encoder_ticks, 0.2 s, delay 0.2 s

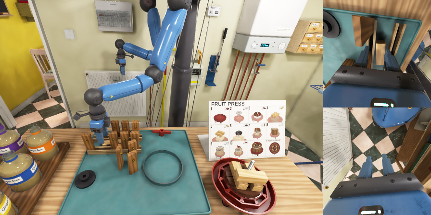R joints 14 -22 133 0 -111 -14, 284 -267 184, 0 0 -100, 0 100 0, 30. L joints 18 18 73 0 -91 138, 522 357 89, 0 0 -100, -41 -91 0, 45. Torso joints 813. Base. Camera 507 968 617, -37 -76 -53, -91 41 5
2209,1803,3559,2048,781,1888,30,2249,2252,2879,2045,1011,3618,45,813,0,0,2048

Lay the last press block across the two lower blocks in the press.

2209,1803,3559,2048,782,1887,30,2239,2236,2849,2050,1058,3743,45,813,0,0,2048
